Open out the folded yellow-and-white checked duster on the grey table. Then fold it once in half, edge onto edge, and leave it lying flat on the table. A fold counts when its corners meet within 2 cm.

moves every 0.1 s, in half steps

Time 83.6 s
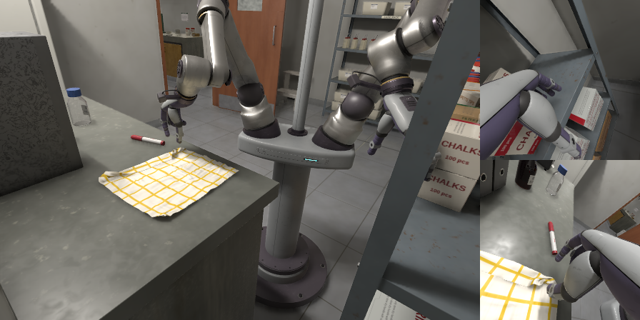C530 R449592447500600500435500576024t517519637i525584638m506537599r489530588 L587575378500600501476499597105t517512636i528385637m505384638r482384634

R491518482500464500500
R491516482500464500500
R491518482500464500500
R494520485497468500500
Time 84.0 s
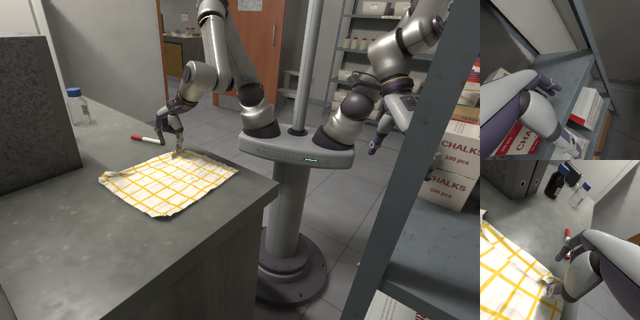C530 R448596444500600501417499556025t517519637i525584638m505537599r489530588 L587575378500600501476499597105t517512636i528385637m506384638r482384634

R495528491497478500500
R497532497
R496532502500498500500
R491524508
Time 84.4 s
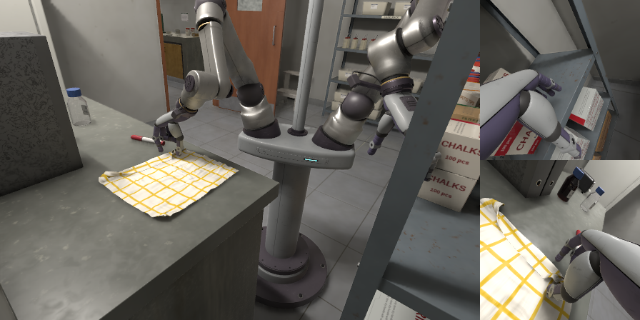C530 R447603442500600500412500547025t517519637i525584638m506537599r489530588 L587575378500600501476499597105t517512636i528385637m506384638r482384634

R483514514
R475504521
R472500524
R474500522
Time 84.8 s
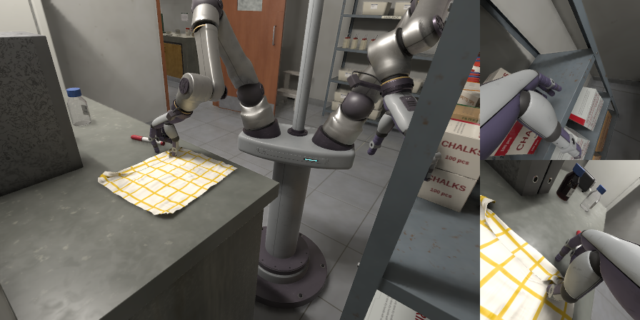C530 R442604446500600500412500547026t517518637i525584638m505537599r489530588 L587575378500600501476499597105t517512636i528385637m505384638r482384634

R472500521
R472500521
R474500522
R474500522
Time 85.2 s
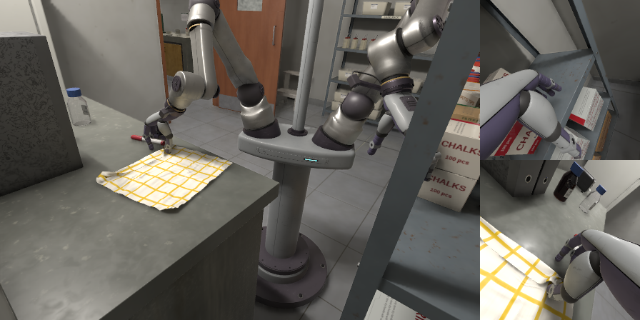C530 R436604451500600500412500547026t517518637i525584638m505537599r489530588 L587575378500600501476499597105t517512636i528385637m505384638r482384634

R474500522
R471500522
R474496522
R477490518
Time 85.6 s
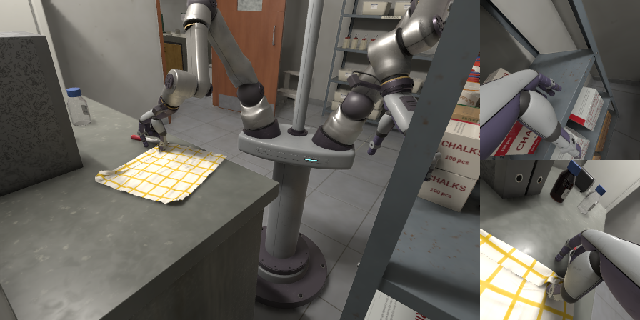C530 R430604456500600500412500547025t517518637i525584638m506537599r489530588 L587575378500600501476499597105t517512636i528385637m506384638r482384634

R485472511
R496454502500502500500t500502500i500498500
R512452492500512500500t500506500i500497500m500499499
R525462482500524500500t500513498i499489498m500498496r500499496
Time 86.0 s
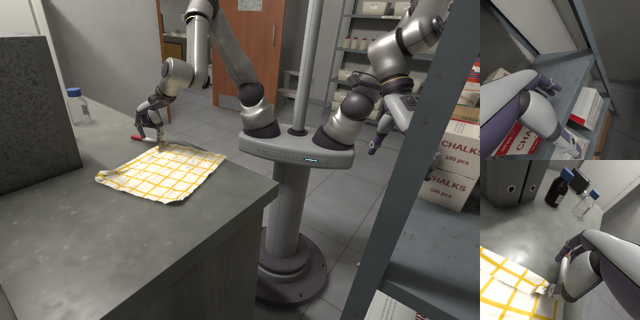C530 R429596457500600500414500551023t517520637i525583638m505537598r489530588 L587575378500600501476499597105t517512636i528385637m505384638r482384634

R536468476500532500500t500503500i500498500m500499500r500501500
R540474474500534500500t500497500i500501500m500501501r500500501
R538478474501532498500
R530482480501526498500m500501501r500500501
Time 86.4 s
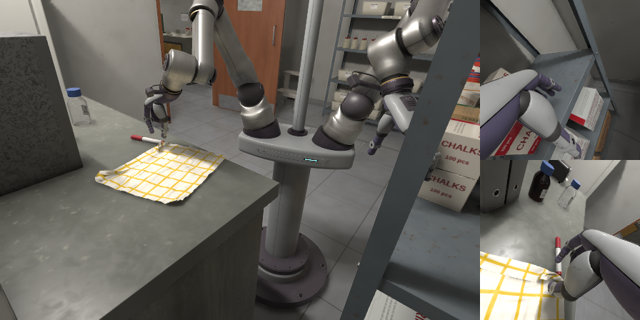C530 R437590451500600500429500570019t517522637i525580638m505536598r489531588 L587575378500600501476499597105t517512636i528385637m505384638r482384634

R517490489500514500500
R505498497t500499500
hold
hold
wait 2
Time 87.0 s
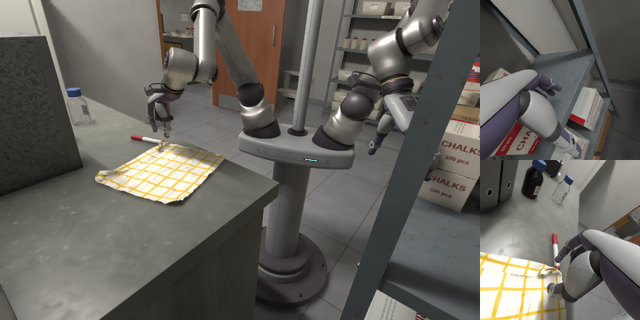C530 R439589450500600500433500574021t516521637i525581638m505537598r489531588 L587575378500600501476499597105t517512636i528385637m505384638r482384634

Lm500501500
Lm500514501r501508501
Lm500548492r503536500
Lm500562480r506566483
Li500501500m500559464r505569465
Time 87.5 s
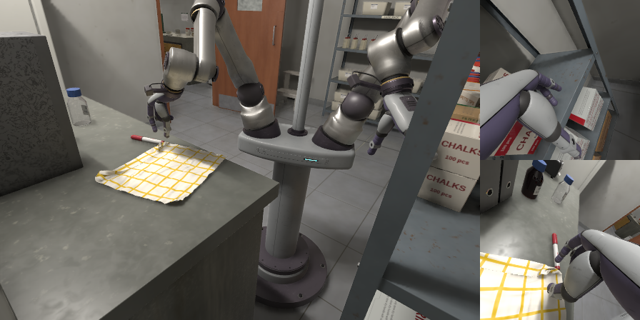C530 R439589450500600500433500574021t516521637i525581638m506537598r489531588 L587575378500600501476499597089t516512636i528385637m505428632r486420633

Lm500533472r503548457
Lr501520475
Lm500506491r500506490
Lm500503494r500503493
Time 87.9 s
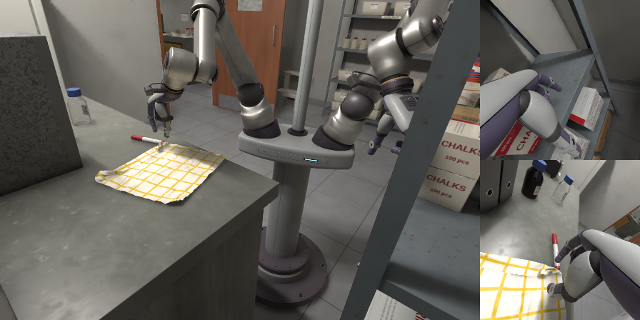C530 R439589450500600500433500574021t516521637i525581638m506537598r489531588 L587575378500600501476499597072t517512636i528386637m505461603r489467595

L495500503500502500500t500495501i499508501
L482502509500504500500
L465502517500508500500t500495501i499507501
L447504526500512500500t500494500i500505500
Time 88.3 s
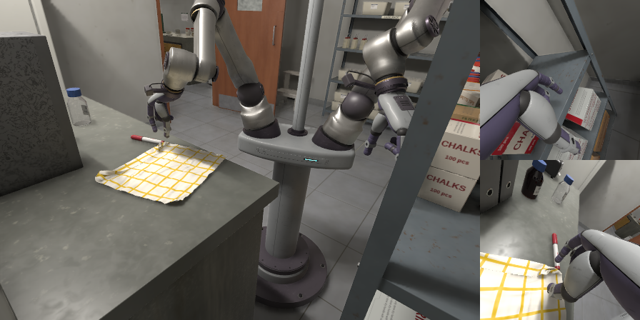C530 R439589450500600500433500574021t516521637i525581638m505537598r489531588 L583575380500600501480500598062t517507637i528394638m505463599r489470589

L437506531500514500500i500504500
L432506531500516500500t500495500i500504500
L432506531500516500500t500495500i500504500
L433506533500516500500t500495500i500504500
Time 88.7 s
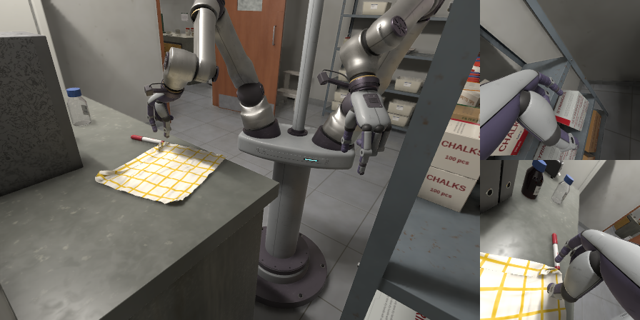C530 R439589450500600500433500574021t516521637i525581638m505537598r489531588 L569576387500600500491500600053t517501637i527399638m505463599r489470588

L433506533500516500500t500495500i500504500
L432506531502516501500t500495500i500504500
L432506531502516501500t500495500i500504500
L432504531499516502500t500495500i500504500
